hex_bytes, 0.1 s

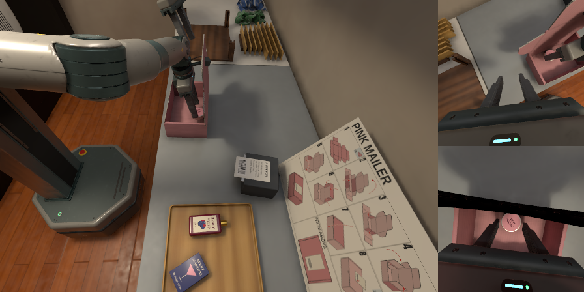R -57 618 627, 21 98 0, 1 0 -100, 65. L -95 459 867, 41 90 -14, -28 -2 -96, 45. Base. Camera 660, 5 81 58, 100 -6 0

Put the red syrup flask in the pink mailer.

80B84F6F7800800800754800800800800800800A60800800800
